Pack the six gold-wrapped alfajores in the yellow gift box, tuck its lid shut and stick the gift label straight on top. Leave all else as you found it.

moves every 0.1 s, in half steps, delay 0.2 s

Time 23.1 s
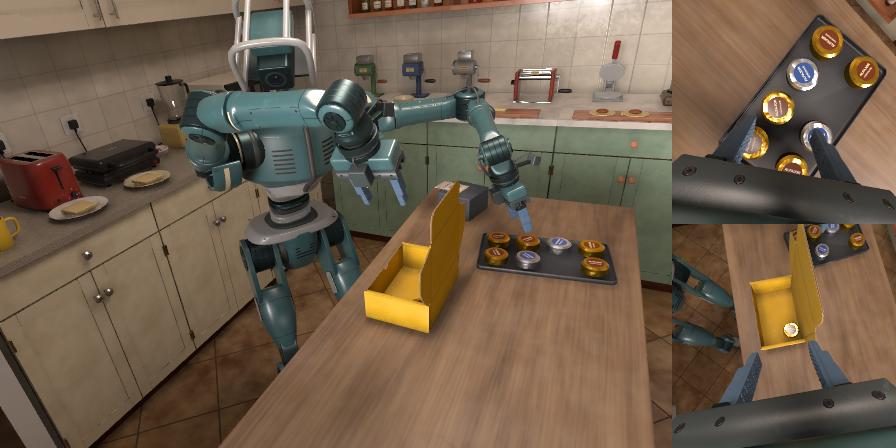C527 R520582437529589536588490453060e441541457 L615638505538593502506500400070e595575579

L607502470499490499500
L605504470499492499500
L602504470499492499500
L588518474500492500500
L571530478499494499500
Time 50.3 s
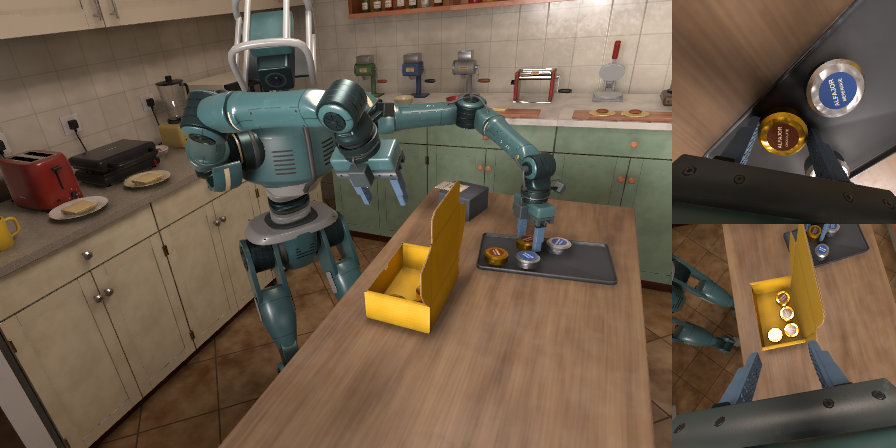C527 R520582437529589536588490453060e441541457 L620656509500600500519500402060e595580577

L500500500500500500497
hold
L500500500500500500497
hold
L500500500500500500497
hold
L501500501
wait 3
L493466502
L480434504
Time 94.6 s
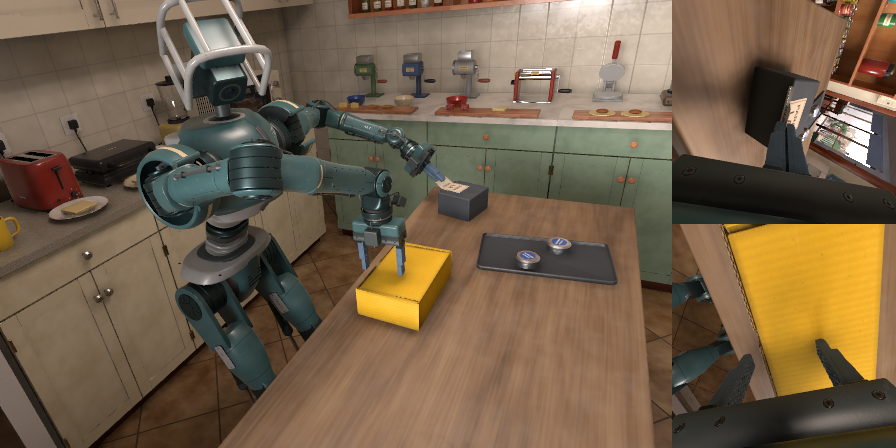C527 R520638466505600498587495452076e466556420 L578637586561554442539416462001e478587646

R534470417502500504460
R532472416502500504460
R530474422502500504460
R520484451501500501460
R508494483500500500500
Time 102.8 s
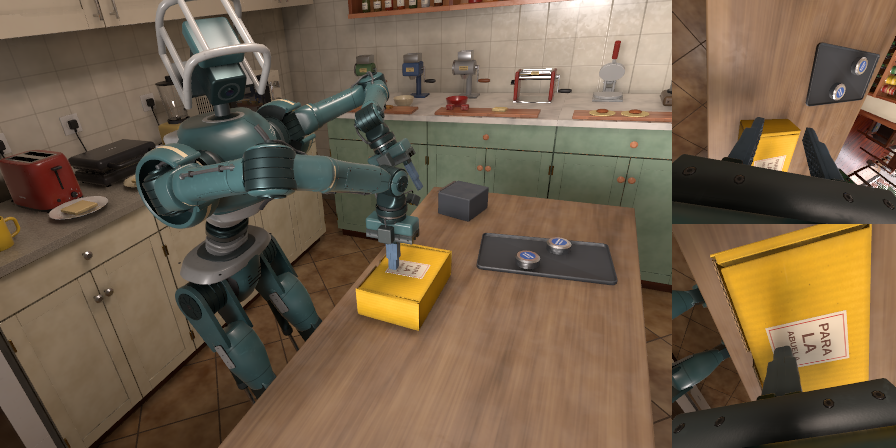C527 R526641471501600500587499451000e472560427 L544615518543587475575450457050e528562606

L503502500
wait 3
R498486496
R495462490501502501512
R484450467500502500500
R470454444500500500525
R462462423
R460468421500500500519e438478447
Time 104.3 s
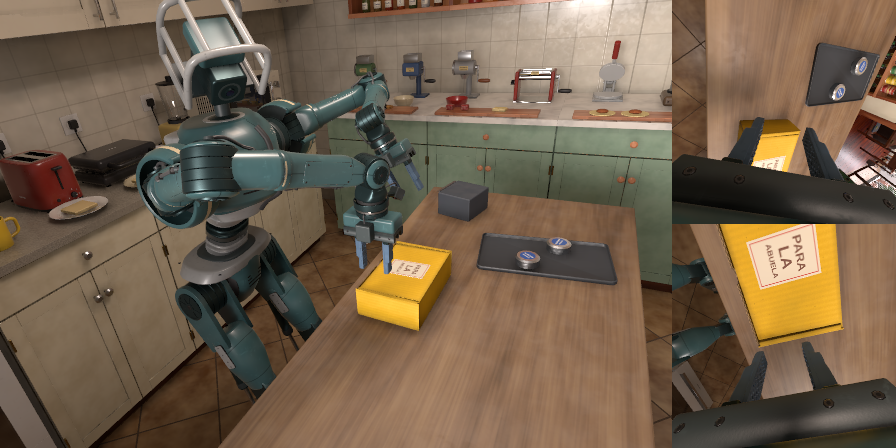C527 R513625446500600500587500450049e452551410 L544615518543587475575450457050e528562606

hold
hold
R501500501500500500500
hold
hold
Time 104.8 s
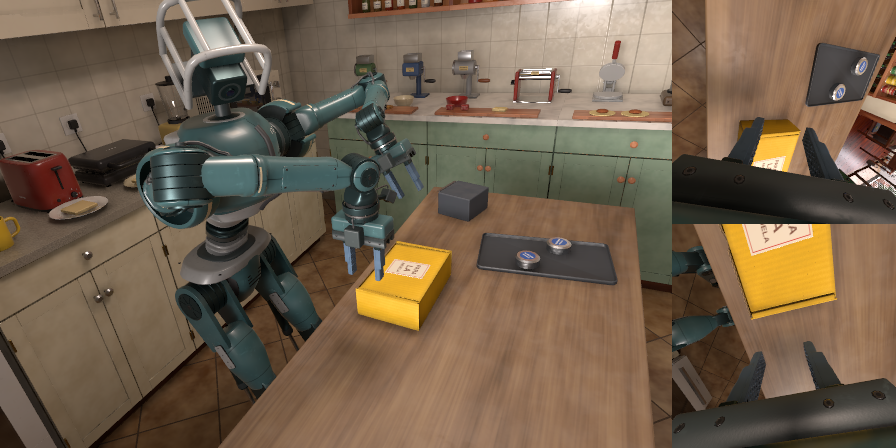C527 R508623438500600500587500450050e443551405 L544615518543587475575450457050e528563606

hold
hold
hold
hold
hold
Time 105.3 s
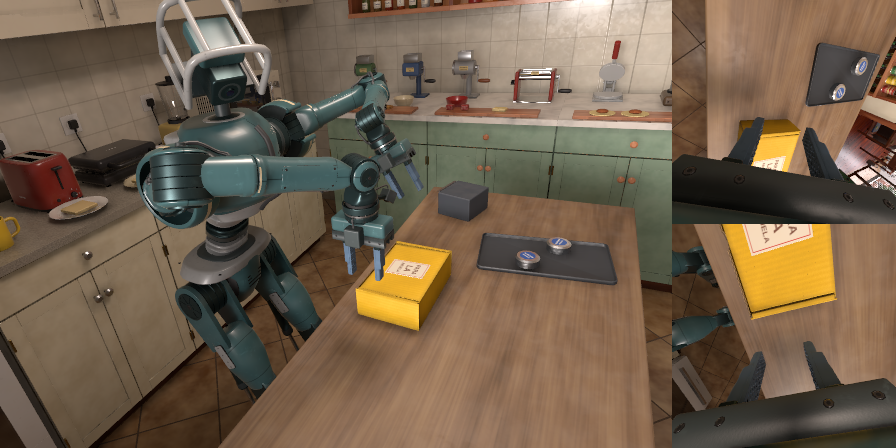C527 R508622438500600500587500450050e443551405 L544615518543587475575450457050e528562606

hold
hold
hold
hold
hold
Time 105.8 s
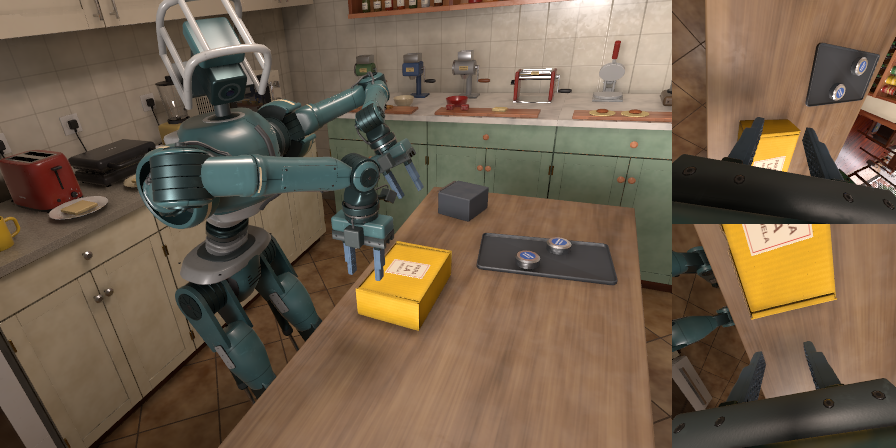C527 R508622438500600500587500450050e443551405 L544615518543587475575450457050e528562606

done
